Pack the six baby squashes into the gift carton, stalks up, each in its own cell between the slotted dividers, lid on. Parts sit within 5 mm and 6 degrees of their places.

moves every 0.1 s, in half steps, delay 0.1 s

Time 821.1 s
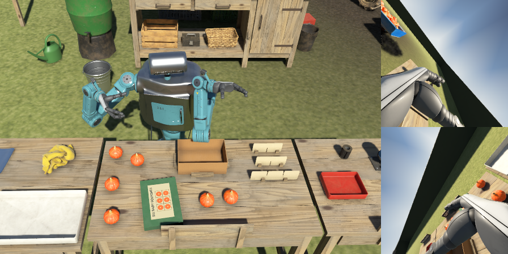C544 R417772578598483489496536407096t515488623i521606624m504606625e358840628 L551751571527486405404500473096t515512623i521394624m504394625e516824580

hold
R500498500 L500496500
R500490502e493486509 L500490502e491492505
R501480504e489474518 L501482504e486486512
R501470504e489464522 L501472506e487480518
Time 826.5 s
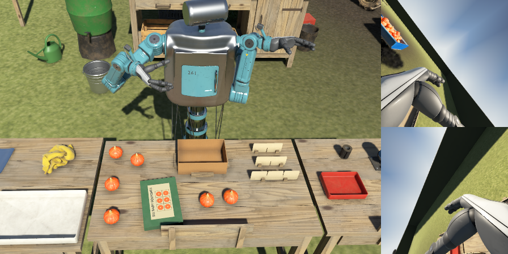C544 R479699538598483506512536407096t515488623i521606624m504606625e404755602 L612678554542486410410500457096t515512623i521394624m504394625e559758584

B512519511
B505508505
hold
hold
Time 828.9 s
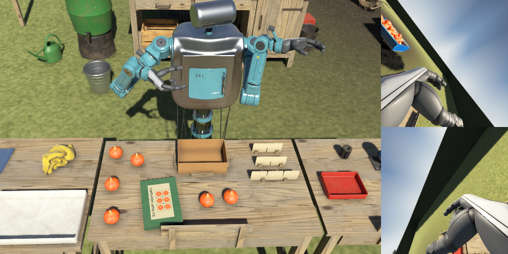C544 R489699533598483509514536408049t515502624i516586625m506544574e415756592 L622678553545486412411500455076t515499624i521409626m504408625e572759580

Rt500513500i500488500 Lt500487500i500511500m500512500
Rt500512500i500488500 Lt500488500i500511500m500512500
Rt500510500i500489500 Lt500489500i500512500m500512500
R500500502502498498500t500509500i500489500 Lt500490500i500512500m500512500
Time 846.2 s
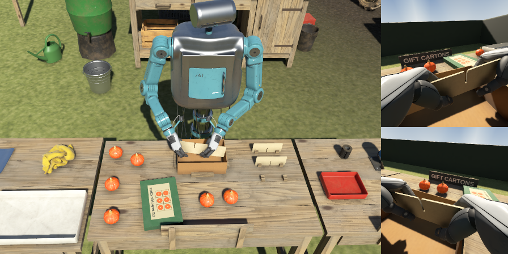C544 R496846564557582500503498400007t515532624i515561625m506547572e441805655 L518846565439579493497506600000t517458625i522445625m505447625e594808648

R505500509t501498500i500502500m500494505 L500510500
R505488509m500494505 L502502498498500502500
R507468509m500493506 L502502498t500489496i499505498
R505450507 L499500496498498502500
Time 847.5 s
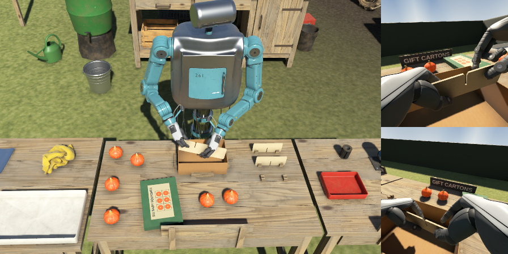C544 R498829567557582501503500400009t515530624i515564625m506543574e441805656 L518846564439579493497507600000t516458624i521446625m505445625e594808648

Rt500505500i500496500
hold
Ri500495500
Rt500504500i501495500
Rt500504500i501495500
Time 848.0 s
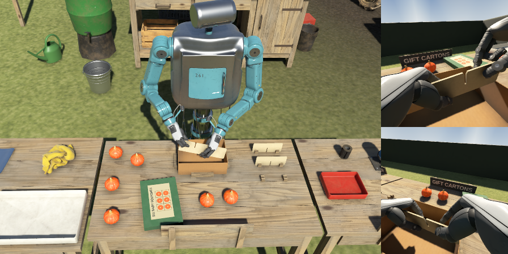C544 R498829567557582501503500400002t516534624i516560625m506543574e441805656 L518846564439579493497507600000t516458624i521446625m505445625e594808648

Rt500504500i501495500 Lt501490496m500504497
Rt499504500i500495500
Ri500495500
Rt500503499i500497499
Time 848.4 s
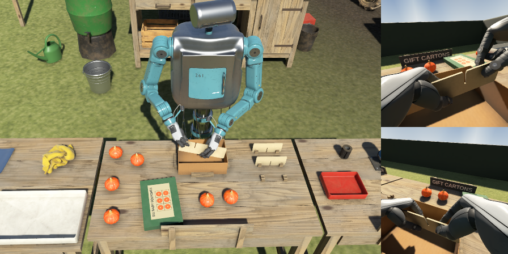C544 R498829567557582501503500400000t515538625i516554626m506543574e441805656 L518846564439579493497507600000t516458624i521445625m505446625e594808648

Rt501509496i502492496m500500498
Rt502515494i503487493m500500497
Rt502516494i503487493m500500497
Rt501516494i502486494m500500497
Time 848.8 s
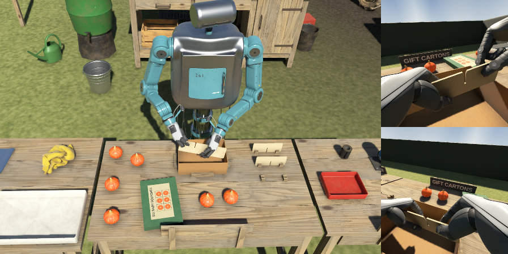C544 R498829567557582501503500400000t516539624i518552625m506544572e441805656 L517846564439579493497507600000t516458624i521445625m505446624e594808648

Rm500500497 Lt501492498i500505499m500503499
Rm500500497 Lt500497500i500502500m500501500
Rm500500497 Lt500501500i500499500m500499500
hold
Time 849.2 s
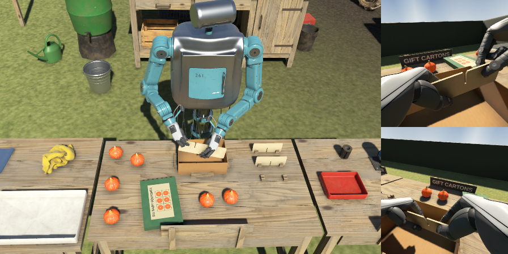C544 R498829567557582502503500400000t515539624i517552625m506544570e441805656 L518846564439579493497507600000t516459625i522445626m504445625e594808648

Rt502516495m500500497 Lt500502499i500498499m500498499
Lt500502500i500497500m500498500
Rt502516494m500500497 Lt500507500i500494500m500494500
Lt499508500i500493500m500492500
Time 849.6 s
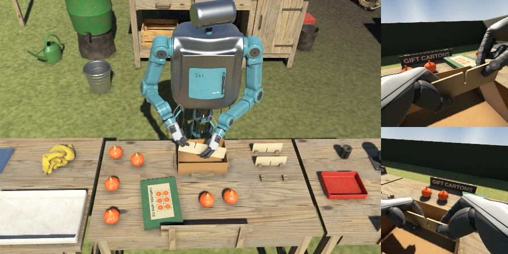C544 R498829567557582502503500400000t515539624i517552625m506545567e441805656 L518846564439579493497507600004t516461624i521442625m504443625e594808648

Rm500500497 Li500495500
Li500499500m500498500
hold
L500496500
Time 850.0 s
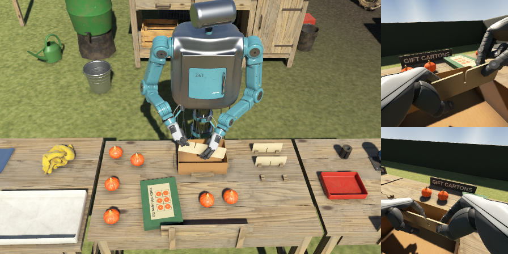C544 R498829567557582501503500400000t515539624i517552625m506545564e441805656 L518846564439579493497507600017t515468624i521437625m504436625e594808648

L502492502
L503478504
L503462506
L503450508e512498496
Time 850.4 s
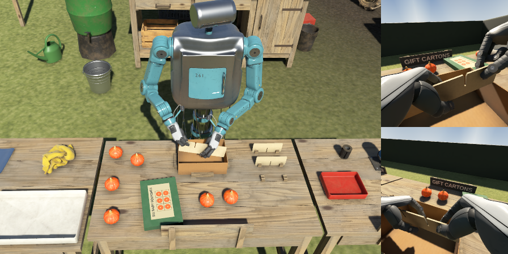C544 R498829567557582501503500400000t515540624i517552625m506545563e441805656 L518843565439579493497507600016t515468624i521438625m504437625e594808648

L503448508
L501460504
L500476502
hold
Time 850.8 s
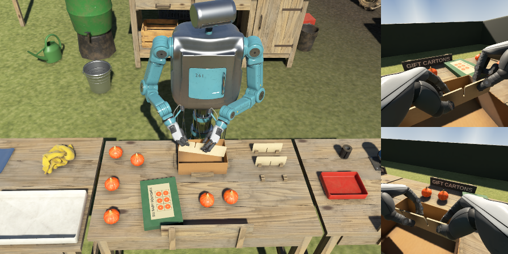C544 R498829567557582501503500400000t515540624i517552625m506545563e441805656 L518833566439579493497507600016t515468624i521438625m504437625e596808648

hold
L500500500
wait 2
Rt503515495i502487495m500500499 Lt500495500i500504500m500504500
hold
Rt503514495 Li500504500
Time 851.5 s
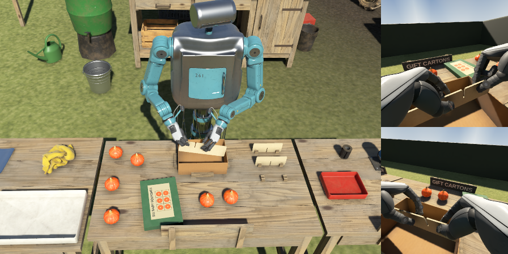C544 R498829567557582501503500400000t515540624i517552625m506545563e441805656 L518833566439579493497507600015t515468624i521438625m504438625e596808648

Rt502513496i502487495 Lt500496500i500504500m500504500
Lt500496500i500504500m500504500
Li500504500
Lt500496500i500505500m500504500
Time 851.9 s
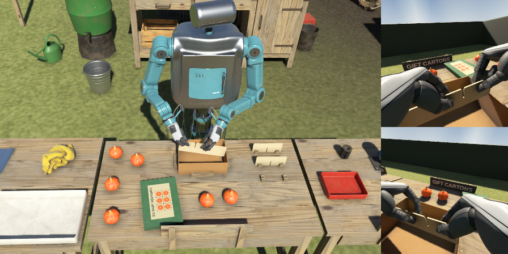C544 R498829567557582501503500400000t515540624i516553626m506545563e441805656 L518833566439579493497507600005t515463624i521444625m504443625e596808648

Lt500499500i500505500m500504500
R500498500 L500498500t500501500i500501500m500504500
R499496496 L500494498t500496499i499502499m499500500
R499494492 L499488496t501489497i499504498m500500499
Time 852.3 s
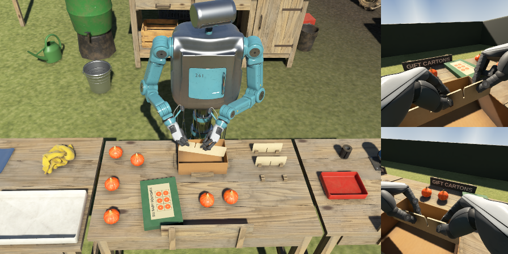C544 R498829567557582501503500400000t515540624i516553626m506545563e441805656 L518833566439579493497507600001t515463625i522447626m504446625e596808648

R498492488 L499482494t501484495i499508497m500501499
R499490490 L499482494m500503498
R499492492 L499486494i499510496m500504498
R497496494 L499490496m500505498
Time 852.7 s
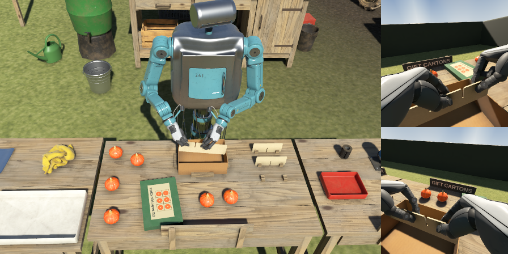C544 R497827565557582501503500400000t515540624i516553626m506545563e441805653 L518830565439579493497507600000t515459624i521446626m504445625e596808646

hold
hold
R500500500 L500500500
hold
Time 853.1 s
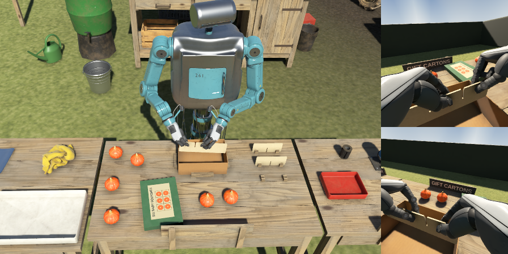C544 R497827564557582501503500400000t515540624i516553626m506545563e441805653 L518829565439579493497507600000t515460624i521447626m504446625e595808646

hold
R500502500 L500502500
R500506500 L500506500
R498514500 L498510500
R496518501 L498514500
R496522501 L498516500
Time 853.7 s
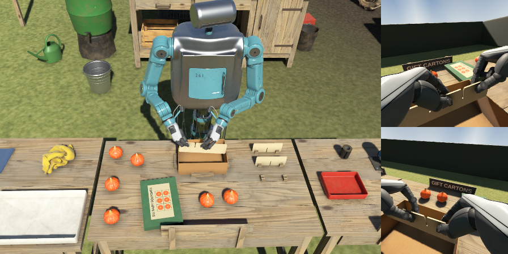C544 R497828564558582501503500400000t515540624i516553626m506545563e441805653 L518830565439579493497507600000t515460624i521447626m504446625e595808646

R498524500 L498520500
R498528502 L498524500
R498532500 L498528500
R500536500 L500532502
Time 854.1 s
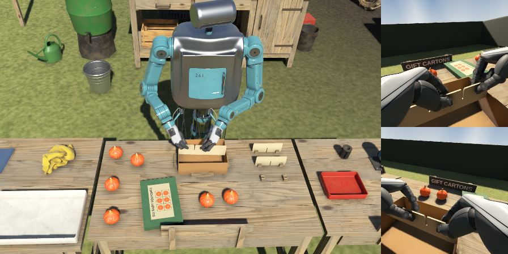C544 R496833564558582501503500400000t515540624i516553626m506545563e440805654 L518834565439579493497507600000t515460624i521447626m504446625e595808647

R500540500 L500538502
R500542502 L500540500
R500542500 L500540498
R500532500 L500532500
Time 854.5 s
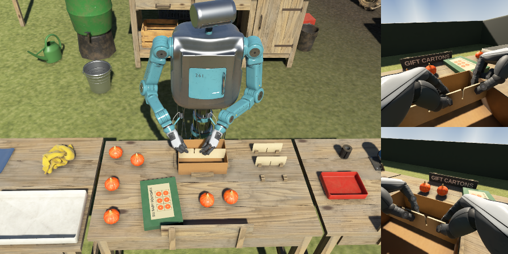C544 R496841564558582502503500400000t515540624i516553626m506545563e441805655 L517842565439579493497507600000t515460624i521447626m504446625e594808648

R500522500 L500520500
L500508500
R500504500
L500500500
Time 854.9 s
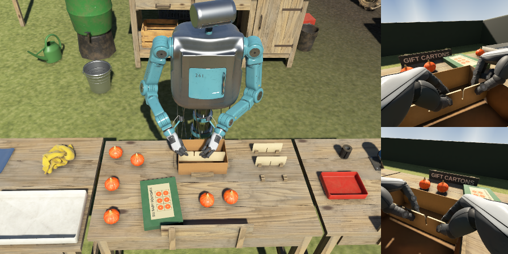C544 R496846564558582501503500400000t515540624i516553626m506545563e441805655 L517847565439579493497507600000t515460624i521447626m504446625e594808648

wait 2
Rt501506498i501493498
Rt500501500i500499500 L500500500
Rt500499500i500501500 L500504498504498497500
R502502500t500498500i500501500 L500506498506496497500
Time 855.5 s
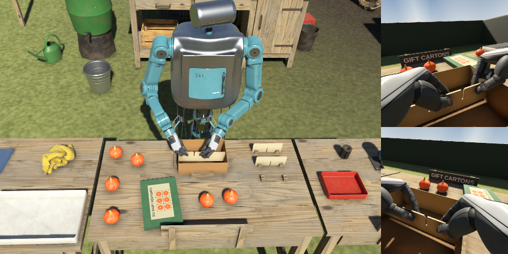C544 R496846564557582501503500400000t515540624i516554626m506545562e441805655 L517847565439579493497507600000t515460624i521447626m504446625e593808648

R504502499t500498499i500502499 L500508498506496497500
R506502501500498500500t500497500i499503500 L500510500504498497500
R506502501t500495500i499506499m500499504 L500510500
L500508500
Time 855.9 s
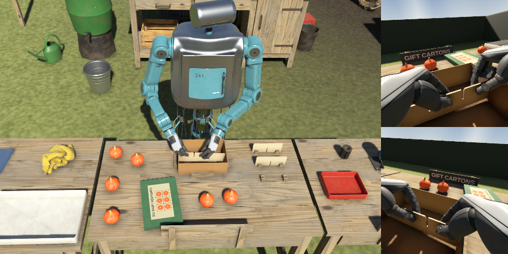C544 R497846564557582502503500400000t515537624i516556625m506545562e441805655 L517848565441580494495503600000t515460624i521447625m504446625e592808648

Ri500503500m500499508
Rm500500505 L500504500
Rm500500503
Rm500500502 Lt500487495m501503499
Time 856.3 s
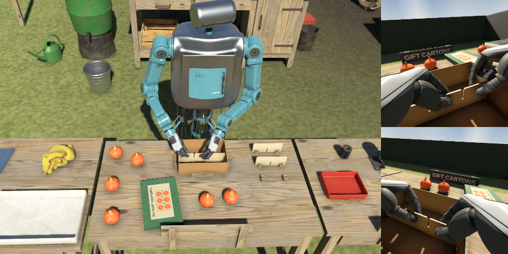C544 R497847564557582502503500400004t515533624i516561626m506544569e441805655 L517849564441581494495503600000t515460624i521447625m504446625e591808648

Rm500500502
Lt499503499i499497500m500497500
Rm500500502 Lt500502499
Rm500500502 Lt501502499i499497500m499497500
Lt501504500i499497501m499497500
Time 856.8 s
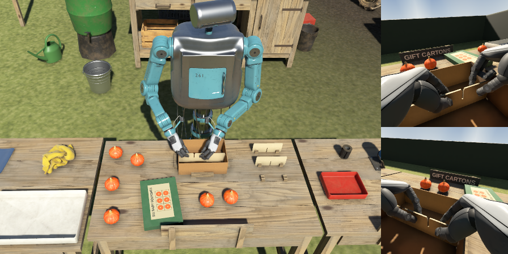C544 R497847564557582502503500400004t515533624i516561626m507544572e441805655 L517849564441581494495503600002t515461624i520445625m504444625e591808648

Rm500500502 Lt499507501i500497501m500496500
Lt497508501i501497500
Li501497500m501496500
Li501497500m500495500
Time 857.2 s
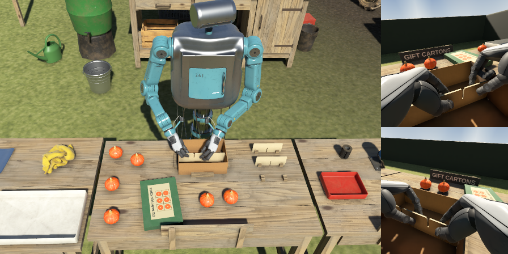C544 R497847564557582502503500400004t515533624i516561626m507544574e441805655 L517850564441581494495503600011t514467624i520442626m504441625e591808648

Li501497500m500496501
Li501497500
Li500497500
Li500497500
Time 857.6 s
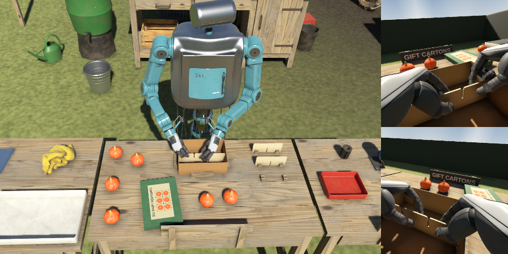C544 R497847564557582502503500400004t515533624i516561626m507544575e441805655 L517850564441581494495503600019t513470624i521438626m504436626e591808648

Li500497500
L500498500t503501500i500499499
L500490500
L500478500500500498500t502501500e507498495
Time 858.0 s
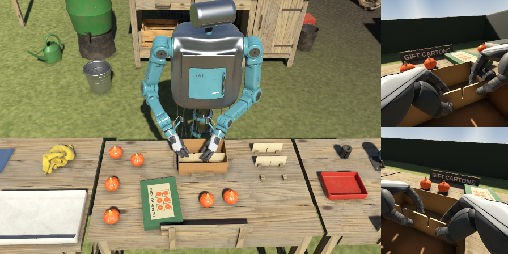C544 R497847564557582502503500400004t515533624i516561626m507544575e441805655 L517850564441581494495503600020t513470624i521435626m504436626e591808648

L502456500501500494500e519496481
L508434501500500490500e522496472
L524426500502500484500e515496480
L544430497501500478500e513496482
